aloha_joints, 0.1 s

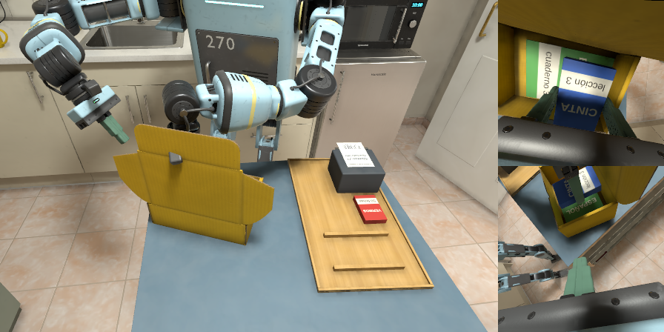R joints 93 52 -89 97 111 -63 -43, 480 -186 156, -1 55 -83, 98 -14 -10, 0. L joints 82 6 -72 69 66 -97 58, 519 10 103, -1 -1 -100, 0 -100 1, 69. Torso joints 503. Base. Camera 1023 279 612, -74 -18 -64, -26 97 3
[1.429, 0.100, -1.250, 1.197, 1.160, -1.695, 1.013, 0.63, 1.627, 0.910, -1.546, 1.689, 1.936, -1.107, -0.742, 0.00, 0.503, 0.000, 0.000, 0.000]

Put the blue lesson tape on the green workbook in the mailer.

[1.403, 0.098, -1.292, 1.167, 1.155, -1.635, 1.000, 0.52, 1.626, 0.909, -1.546, 1.688, 1.936, -1.107, -0.743, 0.00, 0.503, 0.000, 0.000, 0.000]
